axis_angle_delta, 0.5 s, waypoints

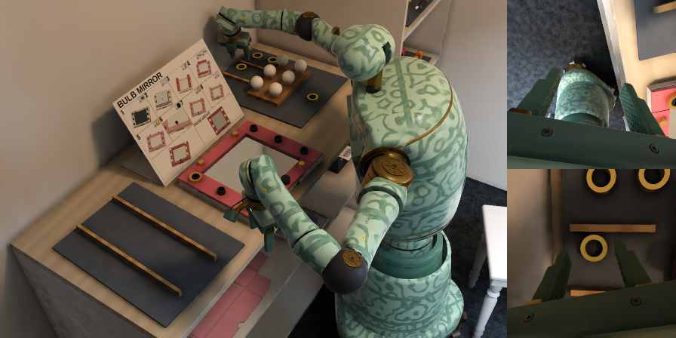R 565 -637 851, -12 -34 -93, -95 30 1, 52. L 425 315 930, 1 0 -100, 49 -87 1, 72. Base. Camera 322 1254 2029, 9 -73 -68, -100 -7 -5

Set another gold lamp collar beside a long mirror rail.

right position: 0.0 -0.1 -4.9
left position: 0.0 0.0 0.0
base: 0.0 0.0 0.0
